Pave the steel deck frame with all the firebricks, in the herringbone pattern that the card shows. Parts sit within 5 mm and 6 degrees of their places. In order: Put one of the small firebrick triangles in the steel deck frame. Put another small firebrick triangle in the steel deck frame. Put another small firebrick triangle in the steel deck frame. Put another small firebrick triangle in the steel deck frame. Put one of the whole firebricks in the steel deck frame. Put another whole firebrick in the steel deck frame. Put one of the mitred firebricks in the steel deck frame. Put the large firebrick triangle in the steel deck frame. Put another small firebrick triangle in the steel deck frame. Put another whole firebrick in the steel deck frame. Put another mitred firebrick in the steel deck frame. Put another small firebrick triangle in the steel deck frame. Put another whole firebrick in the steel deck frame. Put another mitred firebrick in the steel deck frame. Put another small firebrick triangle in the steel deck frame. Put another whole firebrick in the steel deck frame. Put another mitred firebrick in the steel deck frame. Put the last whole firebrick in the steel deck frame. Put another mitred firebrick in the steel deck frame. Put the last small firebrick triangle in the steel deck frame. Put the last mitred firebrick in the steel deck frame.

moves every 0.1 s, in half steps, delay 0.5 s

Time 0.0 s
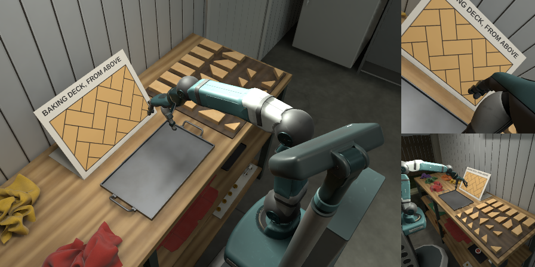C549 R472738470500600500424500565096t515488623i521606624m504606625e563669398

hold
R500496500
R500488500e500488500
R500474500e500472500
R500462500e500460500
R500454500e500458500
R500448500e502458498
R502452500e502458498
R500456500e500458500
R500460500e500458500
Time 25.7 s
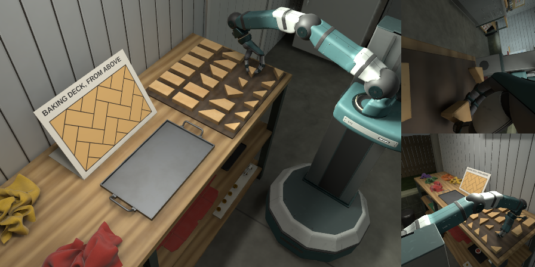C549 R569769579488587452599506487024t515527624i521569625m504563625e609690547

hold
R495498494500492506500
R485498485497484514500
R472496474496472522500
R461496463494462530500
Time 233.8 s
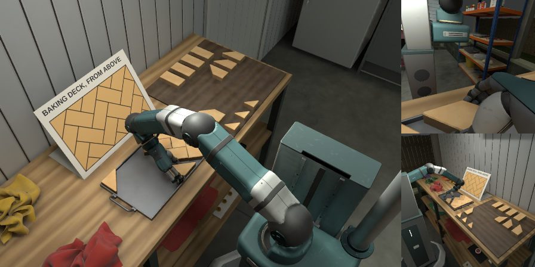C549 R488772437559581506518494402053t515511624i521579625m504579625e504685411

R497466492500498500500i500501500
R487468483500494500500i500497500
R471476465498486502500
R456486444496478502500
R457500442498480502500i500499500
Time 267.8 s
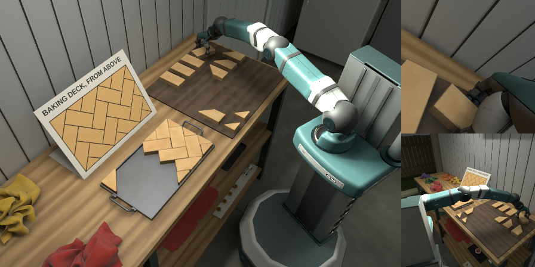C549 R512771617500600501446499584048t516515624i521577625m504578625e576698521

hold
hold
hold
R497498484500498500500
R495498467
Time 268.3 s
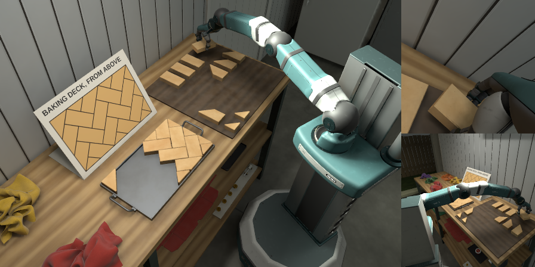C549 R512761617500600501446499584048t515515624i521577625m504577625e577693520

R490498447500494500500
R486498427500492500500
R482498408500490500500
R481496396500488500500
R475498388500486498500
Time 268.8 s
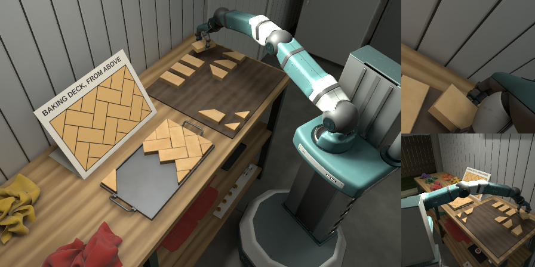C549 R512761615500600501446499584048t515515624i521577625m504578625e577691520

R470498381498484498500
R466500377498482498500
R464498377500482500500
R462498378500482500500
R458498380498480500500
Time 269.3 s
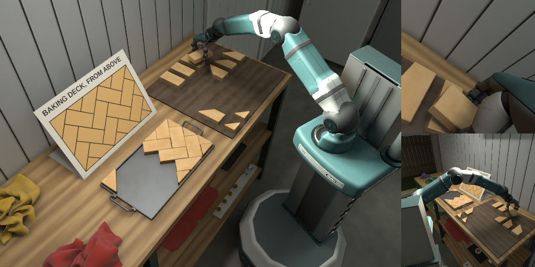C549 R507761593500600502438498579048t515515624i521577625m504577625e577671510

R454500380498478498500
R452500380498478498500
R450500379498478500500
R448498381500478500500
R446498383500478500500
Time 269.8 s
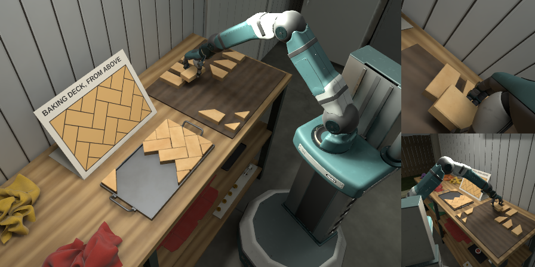C549 R498761561500600502426498567048t515515624i521577625m504577625e575658495

R444500383500478500500
R442500383500476500500
R439498385500476500500
R437498386500478500500
R435500390498478500500
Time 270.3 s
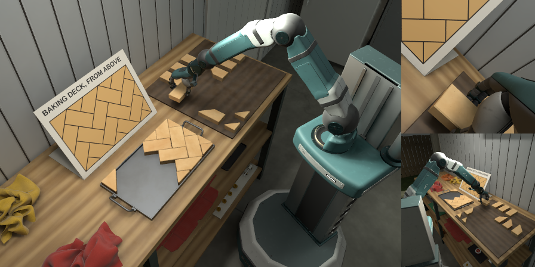C549 R485761530500600502414499551048t515515624i521577625m504577625e571653483

R436500396500480500500
R440498403500482500500
R445498413500484500500
R450498424500486502500t502525495i500484497m500491498
R461498441500490502500
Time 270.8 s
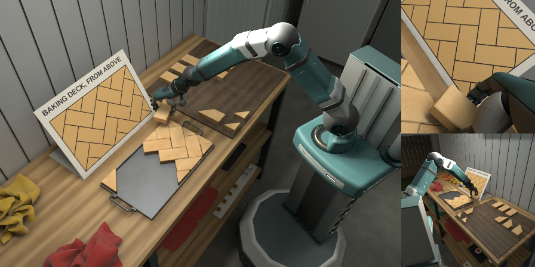C549 R469761501500600502405499531048t515515624i521577625m504577625e564654472

R475498460500494500500
R488498481
R497498494
R500498498500500502500
hold
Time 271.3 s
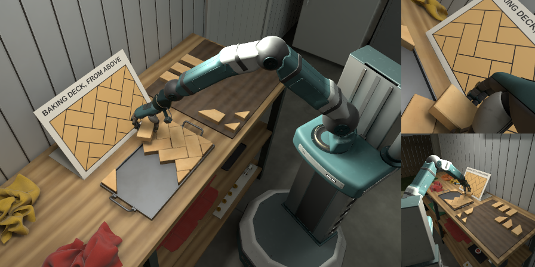C549 R454762478500600502401499516048t515515624i521577625m504577625e556659463

hold
hold
hold
R502498502
hold
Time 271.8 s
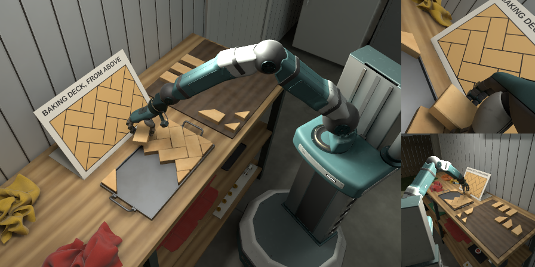C549 R452762474499600502401499514048t515515624i521577625m504577625e554661461

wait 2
B498500504
B491500517
R502496500 B481499535
R504494498 B473499551
B468498559
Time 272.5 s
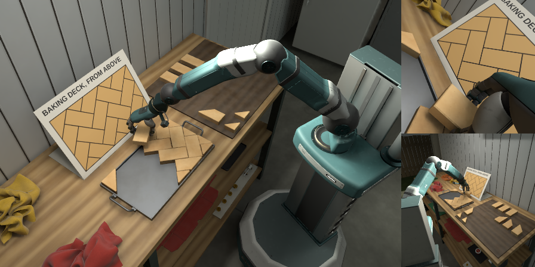C549 R452762475499600502401499514048t515515624i521577625m504577625e554661461

B466498563
R500498498 B467498562
R502498500 B471499553
B478499539
R498500502 B488500522
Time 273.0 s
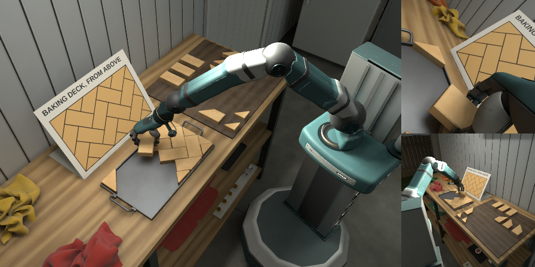C549 R458761459499600502400499502048t515515624i521577625m504577625e560661458

hold
R496500500
hold
R502496502
hold
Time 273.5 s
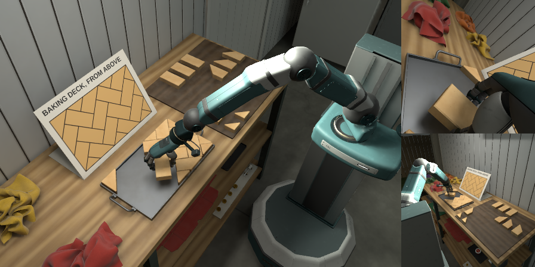C549 R474761435498600502401499483048t515515624i521577625m504577625e574661453

hold
R500512496
R500524494
R500532496
R498530498
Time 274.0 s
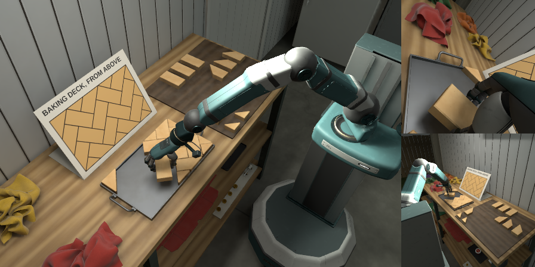C549 R473761434498600502401499483048t515515624i521577625m504577625e575661453

R500530500
R500526500
R502520500
R502514500
hold
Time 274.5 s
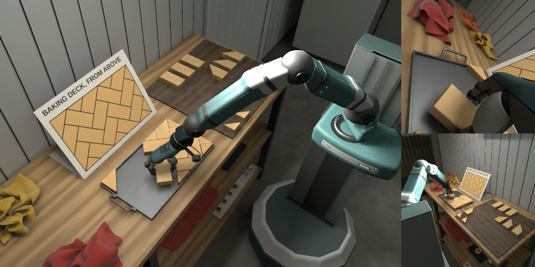C549 R473767434499600502401499483048t515515624i521577625m504577625e574663452

R500500500
Rt503525495
hold
hold
hold
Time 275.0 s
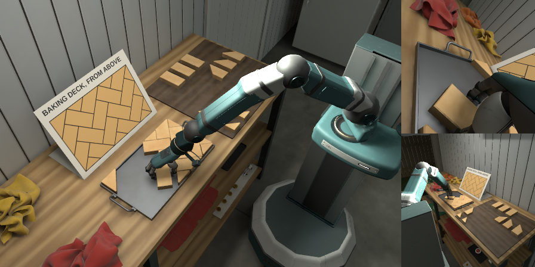C549 R473773433499600502401499483048t515515624i521577625m504577625e571667452

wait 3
R500500498t501513498i500492499m500495499
Rt500499500i500499500m500499500
R502500500t500498500i500502500m500502500
Rt500496500i500504500m500504500
Rt500496500i500506500m500506500
Rt499497500i500505500
Rt499499500i500502500
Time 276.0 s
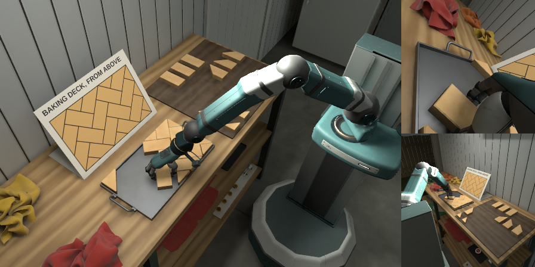C549 R473773433499600501402499483048t516514624i521577625m504577625e571667452

hold
R498498500500500494500
R496494500503500486500
R494490498504500478500
R492486497505500468500
R494484498505500468500
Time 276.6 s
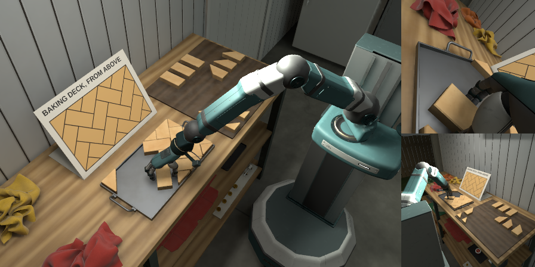C549 R473773433499600502401499483059t516510624i521584625m504584625e571667452

R502490496504500478500m500499500
R512494497501500490500
R518496501
R522498504
R520500506
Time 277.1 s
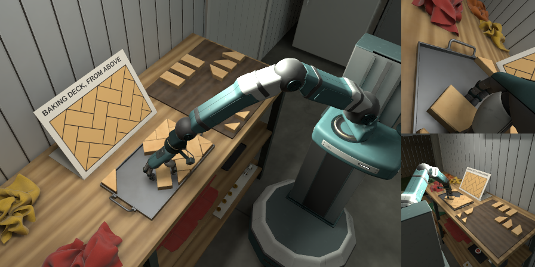C549 R473771433514599504403515483059t515510624i521583625m504584625e569671451

R518500505
R514500503
R510500503
hold
R498492500
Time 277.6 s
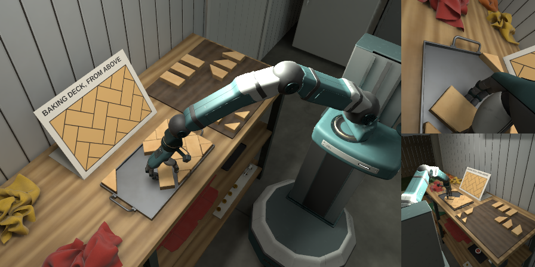C549 R476770433524597505405525483059t515509624i521584625m504584625e568671451

R494480498
R494468505
R494460520500504500500
R493462532500506500500
R493472540500506500500
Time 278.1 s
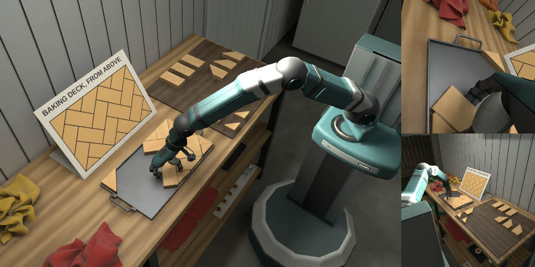C549 R479770434524597505405525483060t515509624i521584625m504584625e570669451

R493484532500504498500
R497494516
R500500504500502500500
hold
hold
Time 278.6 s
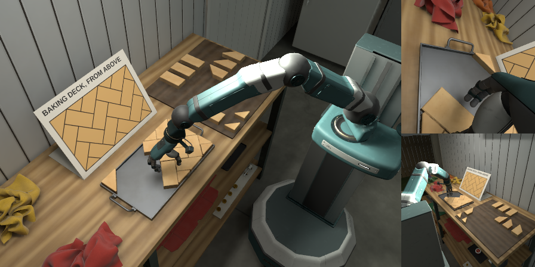C549 R478762437524597505404525486059t515509624i521584625m504583625e571666453

R499500518502498502500t500489500i500512500m500512500
R499498540504498504500t500482500i500517501m500520500
R500498568505498508500
R502498593507498513500t500491499i500507499
R501498610509498515500i500502499
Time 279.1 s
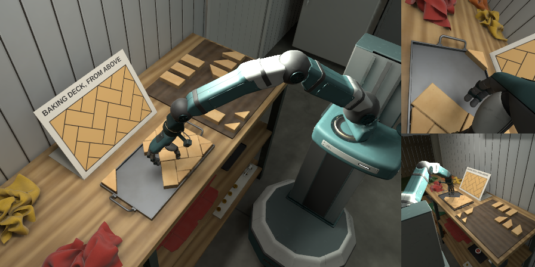C549 R477760441525597504404525488059t515509624i521584625m504583625e572665455

R500498620511498513500i500503499
R500500624513498513500
R500500626515498513500
R500498626517498513500
R501498629517498513500
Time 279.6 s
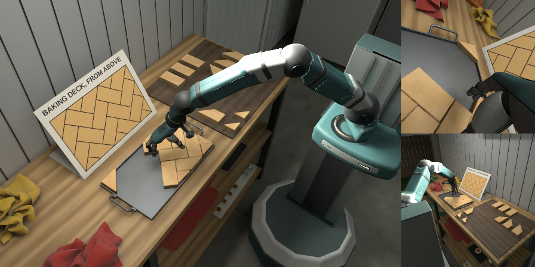C549 R477759455519598508403520487094t515492624i521600626m504603626e574662461

R501500629519498512500
R502500627519498512500
R500500626519498510500
R500500626521498510500
R502500627521498510500
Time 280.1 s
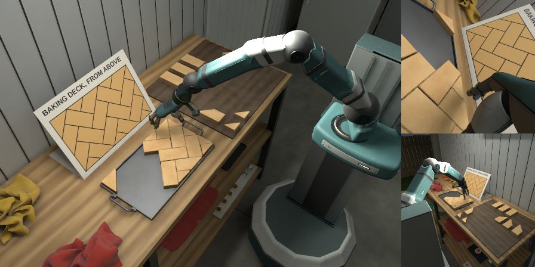C549 R477759488506598520401509487096t515491624i521600626m504603625e576660473

R502500627523498508500
R500500624523498508500
R500502622524500506500
R500502616522500506500
R501500604522500504500
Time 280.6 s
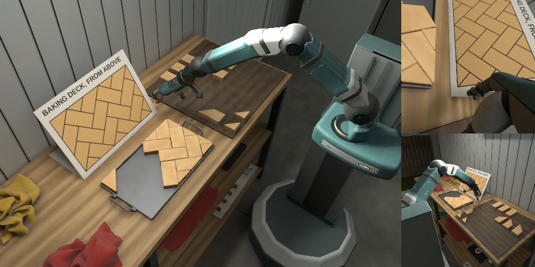C549 R476759522497593537401502487096t515491624i521600626m504603625e577662485

R502500578516498503500
R502500552512500503500
R500500526
R501500508502500500500
hold
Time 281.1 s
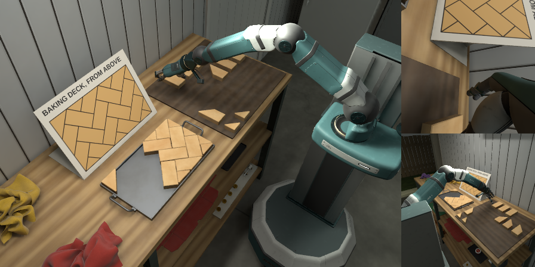C549 R476759555491583555401499486096t515491624i521600626m504603625e577670497

hold
R501514486500498500500
R502528472502496500500
R502538474
R503542484500498500500
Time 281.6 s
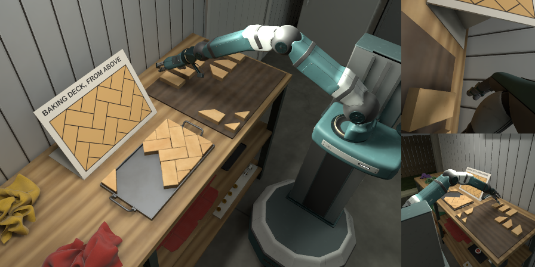C549 R476759567490578562401499485096t515491624i521600626m504603625e577675502

R503542492
R498536496498502500500
R496524500486508499500
R496510502474518498500
R492504501464528497500t504502501
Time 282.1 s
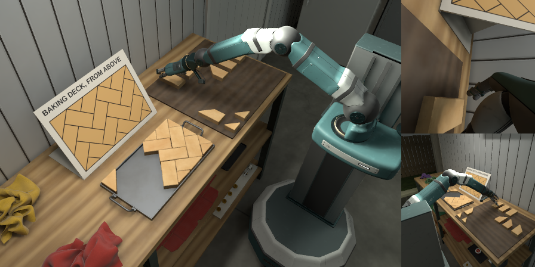C549 R477765563488577563401499483096t515491624i521600626m504603625e576675501

R490502499456536496500
R490500499456542500500t507503502m500499500
R490500499457544504500t505507502i500499500m500497500
R492500499461546509500t502514504i500494502m500494501
R494500500463548513500t500517504i500492502m500493501
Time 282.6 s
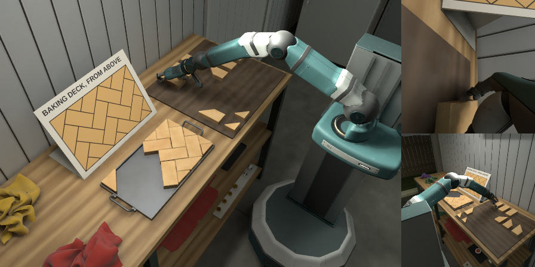C549 R477771563494585553400498492096t510489623i521600626m504604625e574680502

R496498502465550515500t499508502i500498501m500495501
R498498506468550517500t499500500m500496500
R501500508470548520500t500495499i500503499m500498500
R505500506472548522500t500494499i500505499m500499500
R505500506474546526500t501495499i500506498
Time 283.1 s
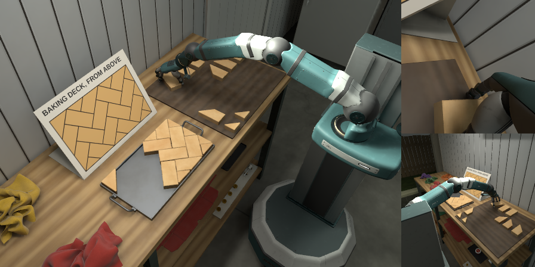C549 R474772561505598517405499531087t514496625i521595627m504602626e572688504

R505500506476544526500t502496499i500506498m500501500
R506500504480534522500t503498500i500505499m499501500
R504500502489522517500t503499500
R502500502498508506500t502499500
R500500502502494496500i500503499
